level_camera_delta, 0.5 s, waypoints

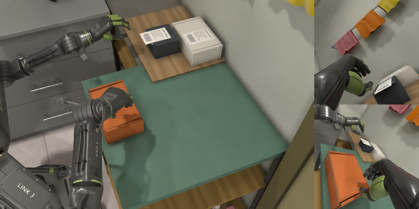R -145 828 671, 8 97 24, 35 -25 90, 29, tips 15 25 124, 21 70 126, 4 69 125, -12 70 122, -27 72 109. L -135 820 1063, 84 43 33, -40 90 -16, 22, tips 15 -28 124, 21 -65 125, 4 -66 125, -12 -66 121, -28 -68 109. Base. Camera 1728, -1 77 64, 100 1 0

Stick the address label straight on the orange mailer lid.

R500500500500500500501t500500500i500500500m500500500r500500500l500500500 L512503504500500500501t500500500i500500500m500500500r500500500l500499500
